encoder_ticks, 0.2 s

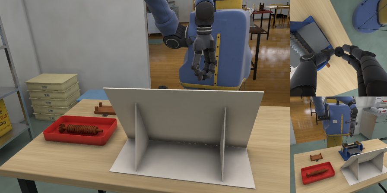R joints 144 11 -119 118 -50 38 39, 577 73 165, 1 1 -100, -93 38 -1, 21, tips 0 -23 176, 15 20 178, -15 20 178. Torso joints 448. Camera 1589 312 492, -82 -43 -38, -44 89 -7
3683,2179,694,3388,1478,2484,2489,21,0,-23,176,15,20,178,-15,20,178,448

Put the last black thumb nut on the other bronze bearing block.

3719,2169,668,3367,1509,2523,2226,6,0,-7,170,15,8,174,-15,6,173,448
